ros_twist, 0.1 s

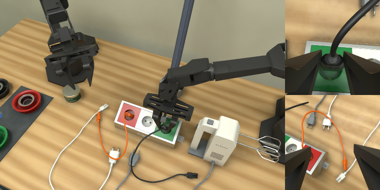R 281 -210 243, 32 39 -86, 45 -87 -22, 48. L 244 50 107, 17 0 -99, 2 -100 0, 24. Camera 652 152 788, -58 -25 -78, -39 92 -1

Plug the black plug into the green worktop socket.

right_twist: {linear: {x: 0.000, y: 0.000, z: 0.000}, angular: {x: 0.00, y: 0.00, z: 0.00}}
right_gripper: {position: 0.048}
left_twist: {linear: {x: -0.020, y: 0.002, z: -0.019}, angular: {x: 0.04, y: -0.01, z: -0.01}}
left_gripper: {position: 0.020}
